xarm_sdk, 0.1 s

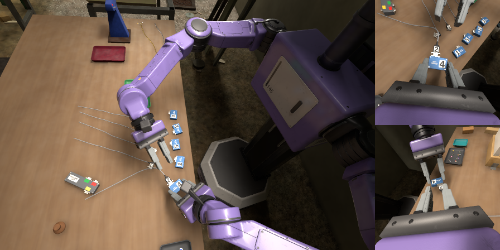R 568 89 129, -25 78 -57, 95 31 0, 27. L 536 166 69, 27 -63 -73, -92 -40 1, 44. Camera 625 302 705, -25 -48 -84, -95 30 11
right.set_servo_cartesian([568.0, 88.6, 128.6, -179.7, -55.1, 107.7])
right.set_gripper_position(243)
left.set_servo_cartesian([536.2, 165.9, 68.9, 179.1, -43.5, -65.6])
left.set_gripper_position(394)

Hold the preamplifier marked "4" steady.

right.set_servo_cartesian([564.6, 99.6, 118.4, -179.8, -55.0, 107.6])
left.set_servo_cartesian([534.4, 165.3, 69.5, 180.2, -44.9, -71.9])
left.set_gripper_position(304)
